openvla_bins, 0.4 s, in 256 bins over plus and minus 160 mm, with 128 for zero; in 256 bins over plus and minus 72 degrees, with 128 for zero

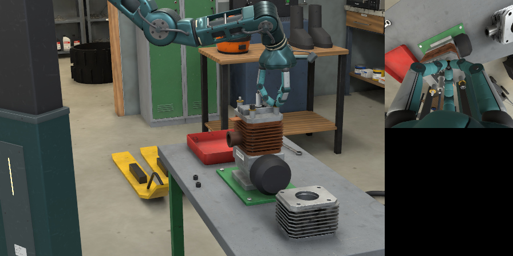R 230 -75 1587, 2 96 29, -61 24 -76, 8, tips 0 -13 150, 10 6 152, -11 6 152. Base. Camera 664, -3 -95 -30

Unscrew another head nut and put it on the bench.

128 128 129 128 126 127 22 128 122 130 139 134 134 118 134 133 128 128 128
